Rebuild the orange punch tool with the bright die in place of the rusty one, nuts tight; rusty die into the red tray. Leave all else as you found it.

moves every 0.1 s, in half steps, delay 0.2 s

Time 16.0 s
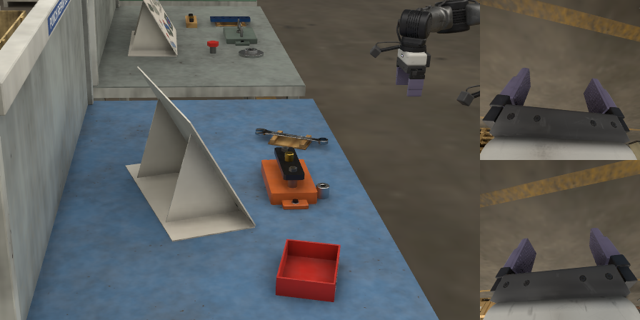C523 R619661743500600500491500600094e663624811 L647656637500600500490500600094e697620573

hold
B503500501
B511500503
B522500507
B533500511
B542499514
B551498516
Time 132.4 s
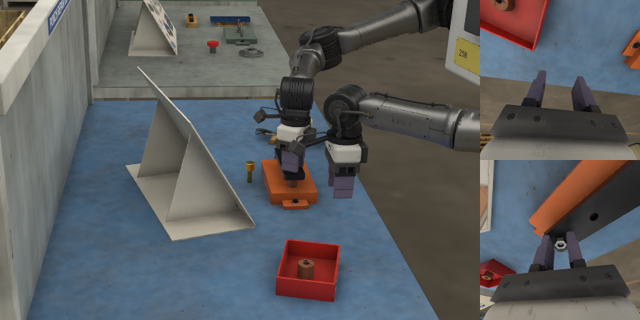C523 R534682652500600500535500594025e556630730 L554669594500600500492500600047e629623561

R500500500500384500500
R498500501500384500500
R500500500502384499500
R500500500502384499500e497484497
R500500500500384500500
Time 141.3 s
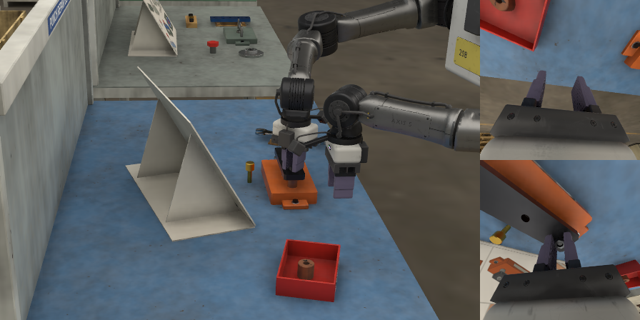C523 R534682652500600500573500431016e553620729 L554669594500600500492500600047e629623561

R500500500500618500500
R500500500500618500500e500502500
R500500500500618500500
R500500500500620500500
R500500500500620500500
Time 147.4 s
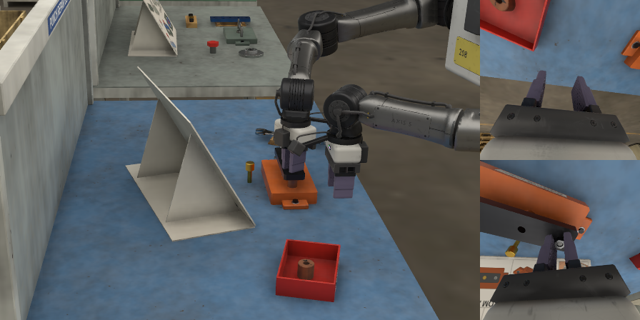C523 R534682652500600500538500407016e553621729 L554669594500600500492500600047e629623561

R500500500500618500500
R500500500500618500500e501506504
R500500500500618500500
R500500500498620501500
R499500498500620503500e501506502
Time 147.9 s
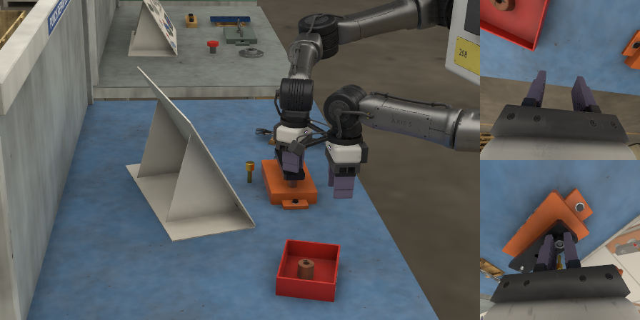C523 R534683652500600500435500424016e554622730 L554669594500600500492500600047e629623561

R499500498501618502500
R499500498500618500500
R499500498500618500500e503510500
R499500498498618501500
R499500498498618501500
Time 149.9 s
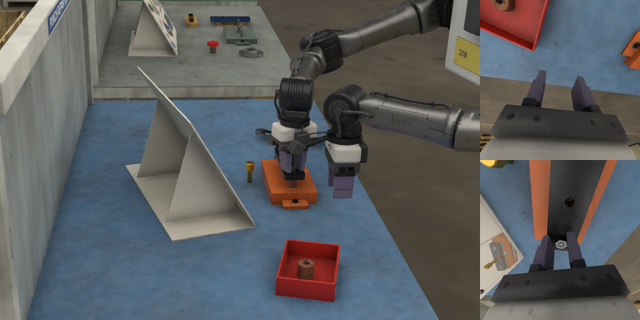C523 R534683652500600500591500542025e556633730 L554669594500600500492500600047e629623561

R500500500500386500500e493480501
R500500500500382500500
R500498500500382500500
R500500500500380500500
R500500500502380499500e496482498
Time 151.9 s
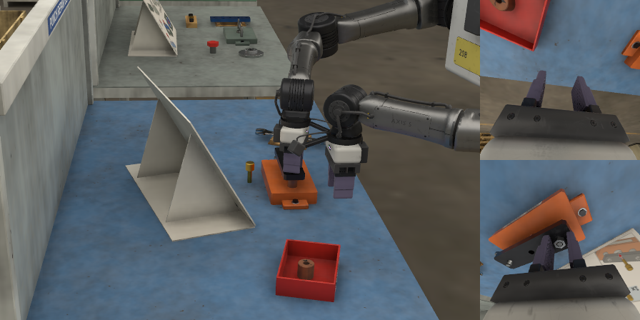C523 R534683652500600500497500400025e553621730 L554669594500600500492500600047e629623561

R500500500500380500500
R500500500499390498475
R500500500500430500500
R500500500500472500500
hold
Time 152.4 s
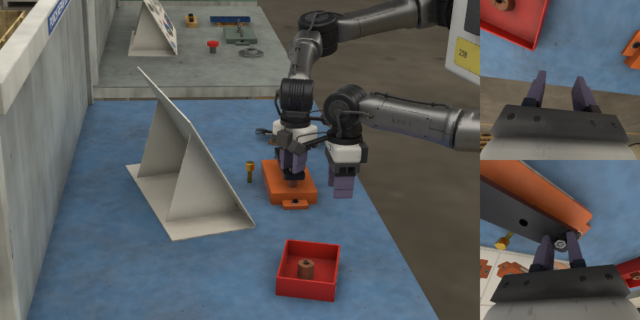C523 R534683652500600500580500440020e553620729 L554669594500600500492500600047e629623561

R500500500500502500500
hold
hold
R500500500500548500500e499496496
R500500500500596500500
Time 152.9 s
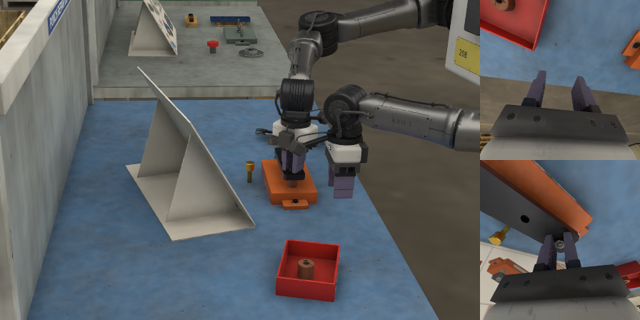C523 R534683652500600500581500441016e553620729 L554669594500600500492500600047e629623561

R500500500500618500500
R500500500500618500500e501504504
R500500500500618500500
R500500500500618500500
R500500500500618500500
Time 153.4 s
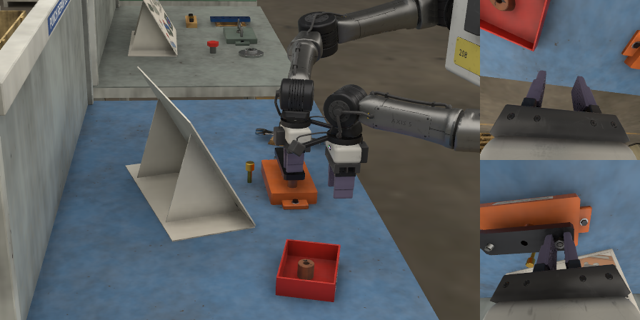C523 R534683652500600500495500400016e553621729 L554669594500600500492500600047e629623561

R500500500501618502500e501502502
R499500498501618502500
R499500498501618502500
R499500498498618501500
R499500498498618501500e501506504
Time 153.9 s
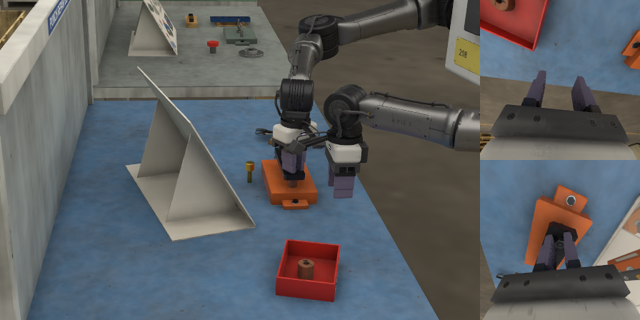C523 R534683652500600501410500457016e554623730 L554669594500600500492500600047e629623561

R499500498500618500500
R499500498500618500500
R499500498500618500500
R499500498498618501500e501508502
R499500498500618503500
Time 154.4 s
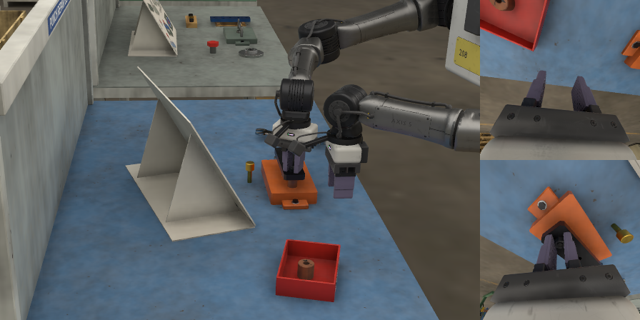C523 R534683652500600500420500560016e554626730 L554669594500600500492500600047e629623561

R499500498500618500500
R499500498500618500500e504512502
R499500498500618500500
R499500498498618501500
R497500500498614501500e503512503
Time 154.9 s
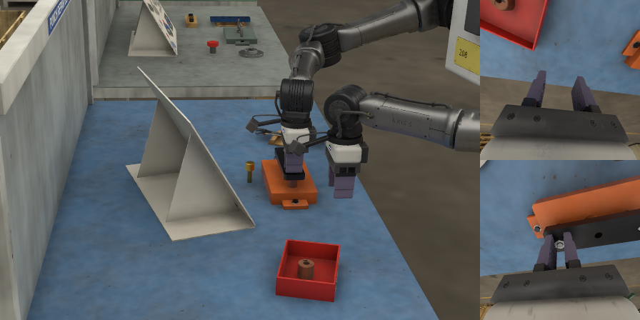C523 R534683652500600500515500599016e555629730 L554669594500600500492500600047e629623561

R497500500500594500500
R497500500500568500500
R499500498501538502500
hold
R499500498498506501500
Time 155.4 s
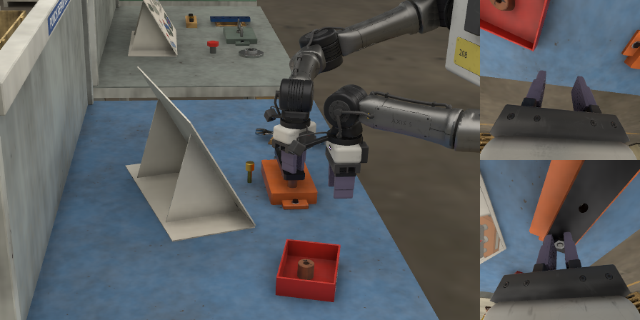C523 R534683652500600501577499564017e556632730 L554669594500600500492500600047e629623561

hold
hold
R499500498500502500519
hold
hold
hold
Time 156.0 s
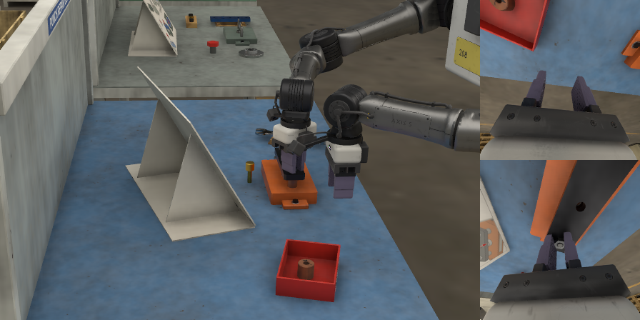C523 R534683652500600500578500563017e556632730 L554669594500600500492500600047e629623561

hold
hold
hold
hold
R500486500
R501470504500498500500
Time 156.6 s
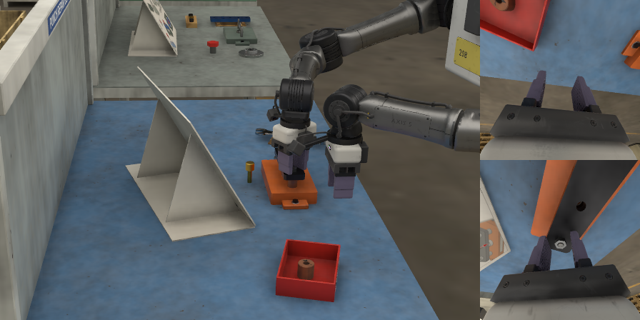C523 R534683652500600500578500562036e556632730 L554669594500600500492500600047e629623561

R498454525500488500500
R495452551500474500500
R492472579500462500500e482480579
R490500599502454499500e488490595
R491516606502450499500e495500605
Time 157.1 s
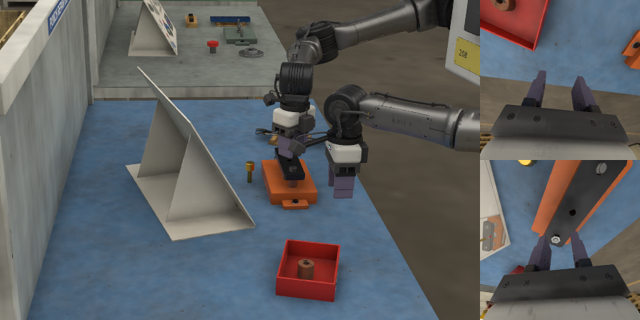C523 R533674661499600500567501575036e553627741 L554669594500600500492500600047e629623561

R491520606502448499500e501502602
R491520606500448500500e507498603
R490518607500448500500
R490516604502448499500
R490522601502450499500
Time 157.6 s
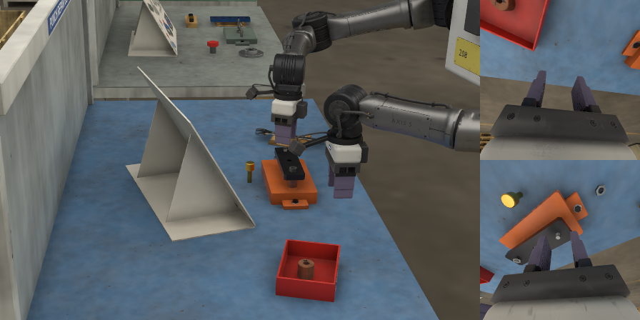C523 R531678687499600500530501595036e553627763 L554669594500600500492500600047e629623561

R492544584502458499500
R495568563502468499500
R498578533500482500500
R500572510e508526501
R500546500
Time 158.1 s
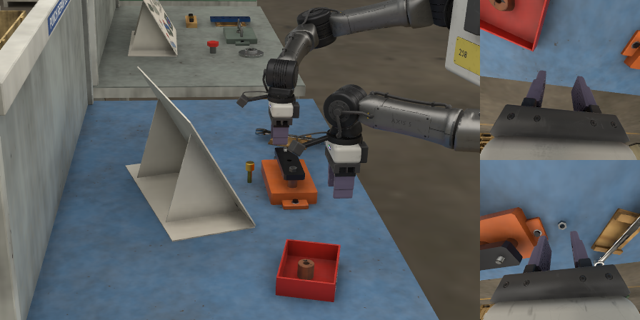C523 R529691709500600500492500600036e559630783 L554669594500600500492500600047e629623561

hold
R498500501
hold
hold
hold
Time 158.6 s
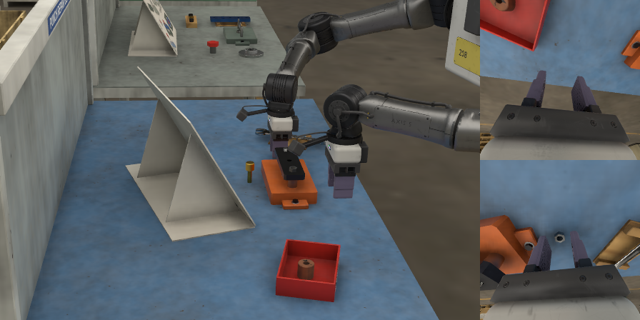C523 R529697709500600500491500600036e559632783 L554669594500600500492500600047e629623561

hold
R497512500
R497524500499502498464
R499520498
R500508500500500500500
hold
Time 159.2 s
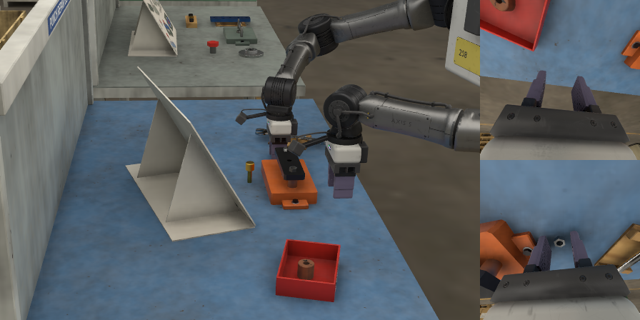C523 R529700709500600500492500600036e560634782 L554669594500600500492500600047e629623561

R500500500
hold
hold
hold
hold
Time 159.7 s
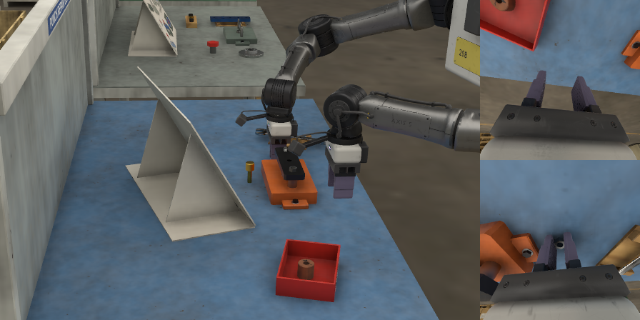C523 R529701709500600500492500600016e560634782 L554669594500600500492500600047e629623561

hold
R500472500
R500442500
R498414501
R499400498500494500500e490450513
R501410492500464500500
R502432483502432499500
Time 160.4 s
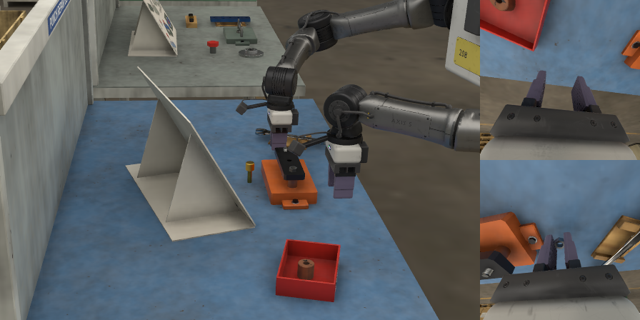C523 R529687709500600500492500600016e558627785 L554669594500600500492500600047e629623561

R504460476502412499500
R504476473500404500500
R502488475500400500500e489484478
R501494476502400499500e489484478
R502496475500400500500e490488475
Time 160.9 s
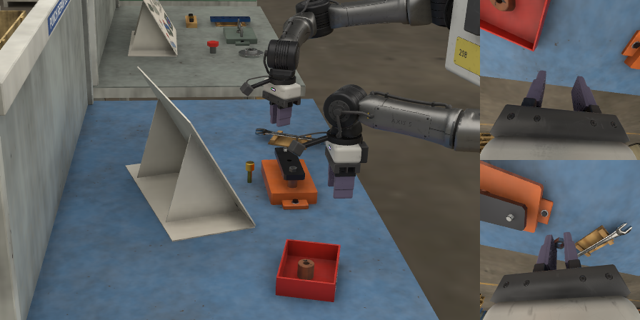C523 R529673704500600500430500571016e555620781 L554669594500600500492500600047e629623561

R504496476500400500500
R504496476500400500500
R502496475500400500500
R502496475500400500500
R502496475500400500500e492490475
